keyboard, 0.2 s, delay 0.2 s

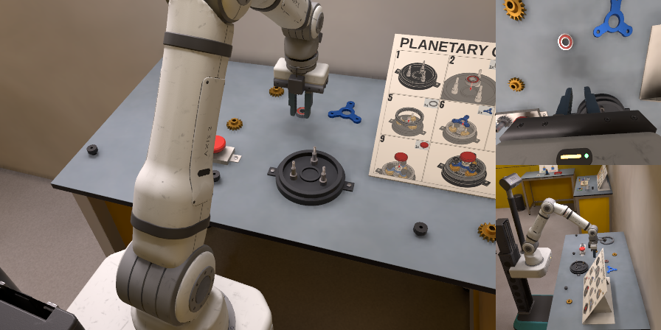R 77 624 808, 0 100 0, 93 0 -36, 22. Camera 710, -5 70 71, 100 7 0

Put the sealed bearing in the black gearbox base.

> d4 f11 w29 z34
